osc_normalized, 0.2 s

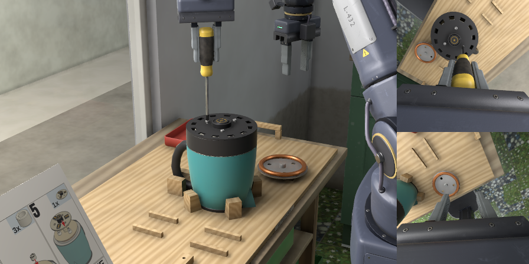R 426 -290 254, 0 0 -100, -43 -90 0, 50. L 522 -10 340, -1 2 -100, 83 56 0, 29. Base. Camera -36 1041 652, 45 -81 -38, -88 -48 -2

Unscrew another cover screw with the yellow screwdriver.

[0.002, -0.001, -0.001, 0.000, 0.000, 0.000, 0.09, -0.002, 0.000, 0.068, 0.003, 0.000, -0.025, 1.00, 0.000, 0.000, 0.000]
